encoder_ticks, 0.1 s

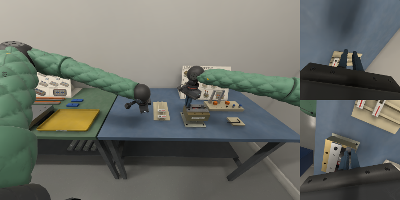R joints 95 40 -93 110 -87 89 116, 721 -103 128, 0 -1 -100, 71 70 0, 8. L joints 113 48 -117 137 62 -79 -153, 627 174 114, 49 11 -87, 79 38 49, 15. Torso joints 616. Base. Camera 148 21 541, 79 19 -58, 23 -97 0
3126,2501,992,3303,1057,3061,3364,8,3330,2592,714,3602,2758,1155,302,15,616,0,0,2048

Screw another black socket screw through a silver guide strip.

3118,2501,988,3305,1046,3054,3668,0,3321,2590,709,3601,2746,1157,308,15,625,0,0,2048
